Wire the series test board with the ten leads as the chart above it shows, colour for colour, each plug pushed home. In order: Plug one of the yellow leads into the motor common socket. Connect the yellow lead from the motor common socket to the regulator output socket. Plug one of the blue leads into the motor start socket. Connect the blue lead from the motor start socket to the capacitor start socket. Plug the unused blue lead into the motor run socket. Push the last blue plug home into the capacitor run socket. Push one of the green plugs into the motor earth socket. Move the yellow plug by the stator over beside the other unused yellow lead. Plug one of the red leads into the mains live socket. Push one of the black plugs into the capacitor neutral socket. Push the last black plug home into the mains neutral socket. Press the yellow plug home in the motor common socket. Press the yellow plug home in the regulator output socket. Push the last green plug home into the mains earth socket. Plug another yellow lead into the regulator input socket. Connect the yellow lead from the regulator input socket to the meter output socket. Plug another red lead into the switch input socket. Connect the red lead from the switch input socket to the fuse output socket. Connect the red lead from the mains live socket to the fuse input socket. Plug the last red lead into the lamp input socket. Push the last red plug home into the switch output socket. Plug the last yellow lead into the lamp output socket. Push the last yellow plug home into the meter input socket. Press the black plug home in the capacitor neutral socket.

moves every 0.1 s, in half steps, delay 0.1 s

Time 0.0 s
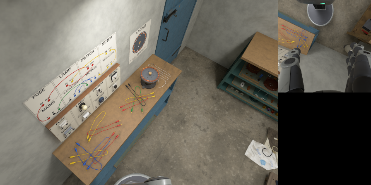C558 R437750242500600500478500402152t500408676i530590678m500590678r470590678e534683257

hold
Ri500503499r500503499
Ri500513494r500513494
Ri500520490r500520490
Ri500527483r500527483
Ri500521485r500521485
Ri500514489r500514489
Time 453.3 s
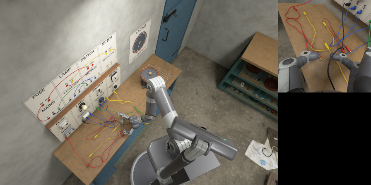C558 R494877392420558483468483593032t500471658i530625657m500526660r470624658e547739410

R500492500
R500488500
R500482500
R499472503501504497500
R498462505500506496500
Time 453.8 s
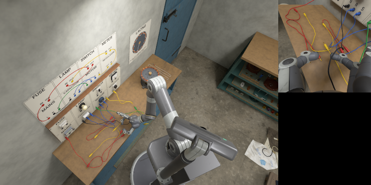C558 R494874392420558483468483593032t500471658i530625657m500526660r470624658e548736409

R496454506498506494500
R496452506498508494500e502440461
R496456506500508494500
R496462506500506494500
R498472505499504496500
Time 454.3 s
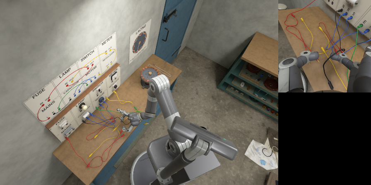C558 R493863394422562488474485595032t500471658i530625657m500526660r470624658e549721400

R499482503499504498500
R498492501
hold
hold
hold
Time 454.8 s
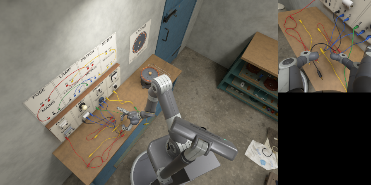C558 R493858394423564490476486596032t500471658i530625657m500526660r470624658e551716396

hold
hold
hold
hold
hold
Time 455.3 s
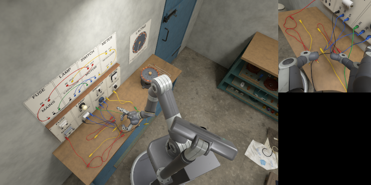C558 R493858394423563490476486596032t500471658i530625657m500526660r470624658e551716396

hold
hold
hold
hold
hold
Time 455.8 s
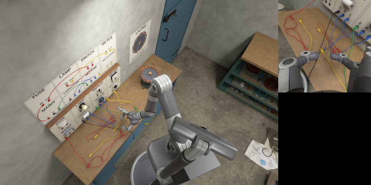C558 R493858394423563490476486596032t500471658i530625657m500526660r470624658e551716396

hold
hold
hold
hold
hold
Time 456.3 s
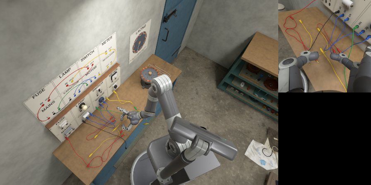C558 R493858394423563490476486596032t500471658i530625657m500526660r470624658e551716396

hold
hold
hold
hold
hold
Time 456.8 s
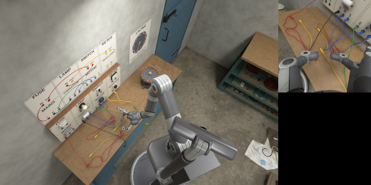C558 R493858394423563490476486596032t500471658i530625657m500526660r470624658e551716396

hold
hold
hold
hold
hold
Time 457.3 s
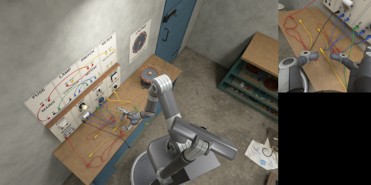C558 R493858394423563490476486596032t500471658i530625657m500526660r470624658e551716396

hold
hold
hold
hold
hold
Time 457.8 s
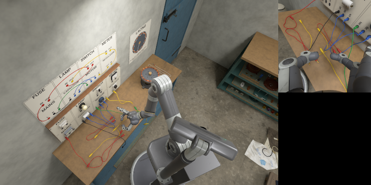C558 R493858394423563490476486596032t500471658i530625657m500526660r470624658e551716396

hold
hold
hold
hold
hold
